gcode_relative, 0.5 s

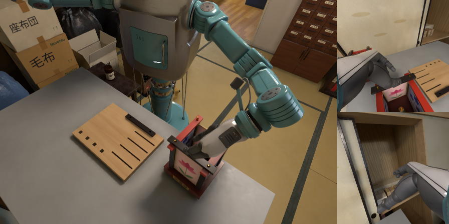R 525 -292 480, 85 26 -45, 44 -83 36, 96, tips 15 -12 123, 21 106 124, 4 106 125. L 602 391 251, -13 -55 -82, -97 23 0, 15, tips 15 -26 124, 15 -68 126, 6 -43 73. Base. Camera 868 434 690, -59 -26 -77, -43 90 3

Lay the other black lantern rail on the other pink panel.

T2 G91 G1 X-24.3 Y-51.6 Z0.6 A12.5 B-3.1 C-0.3 S14.6
